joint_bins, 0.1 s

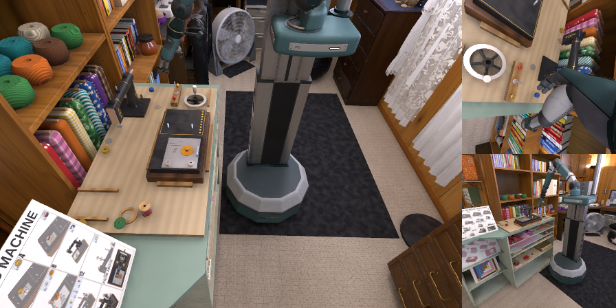R joints 90 40 113 3 -61, 38 -513 1039, -53 -6 -85, 70 -60 -39, 74, tips 15 3 124, 21 91 125, 4 92 125. Torso joints 838. Base. Camera 1044 -268 1606, -66 1 -75, -1 100 2

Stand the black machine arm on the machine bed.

125 129 123 135 117 195 128 128 128 128 128 128 128 128 128 128 128 128 128
